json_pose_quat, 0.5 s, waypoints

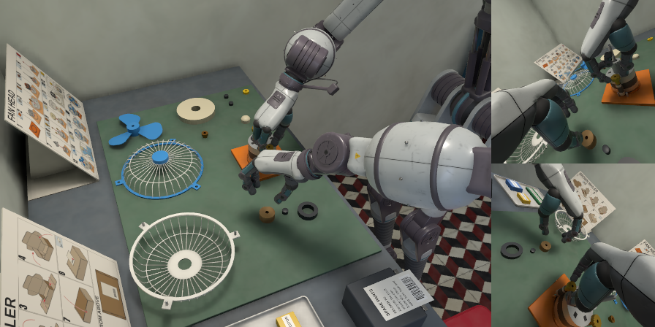R 555 -75 109, 4 -12 -99, 95 33 0, 11, tips 20 35 153, 24 79 154, 9 54 89. L 631 72 103, 14 -15 -98, -65 73 -21, 44, tips 21 -26 153, 34 -90 154, 9 -90 154. Base. Camera 943 701 844, -28 -68 -68, -92 40 -2
{"right": {"position": [0.555, -0.075, 0.109], "rotation": [0.054, 0.580, 0.812, -0.038], "gripper": 0.011, "thumb": [0.020, 0.035, 0.153], "index": [0.024, 0.079, 0.154], "middle": [0.009, 0.054, 0.089]}, "left": {"position": [0.631, 0.072, 0.103], "rotation": [0.039, -0.355, 0.929, -0.098], "gripper": 0.044, "thumb": [0.021, -0.026, 0.153], "index": [0.034, -0.090, 0.154], "middle": [0.009, -0.090, 0.154]}, "base": [0.000, 0.000, 0.000]}

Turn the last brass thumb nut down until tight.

{"right": {"position": [0.556, -0.074, 0.110], "rotation": [0.043, 0.517, 0.854, -0.032], "gripper": 0.000, "thumb": [0.021, 0.043, 0.152], "index": [0.024, 0.073, 0.153], "middle": [0.009, 0.055, 0.092]}, "left": {"position": [0.632, 0.072, 0.103]}}
